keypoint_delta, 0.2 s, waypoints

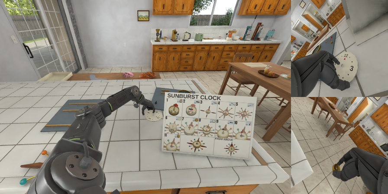R 645 463 222, 0 100 0, 91 0 40, 8, tips 14 26 104, 13 55 106, 5 38 53, -9 36 47, -18 35 42. L 20 537 632, 1 100 3, -97 2 -25, 37, tips 12 -5 105, 12 -74 105, 5 -37 62, -8 -34 55, -18 -33 50. Base. Head 48 33. Camera 570, 0 54 84, 100 0 0

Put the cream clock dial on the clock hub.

R500500500507500503492500496t502515495i501485495m500500500r500499500l500500500 L500502499496501501504500503t500500500i501501500m500500499r500500500l500500500 B500500500 E500500
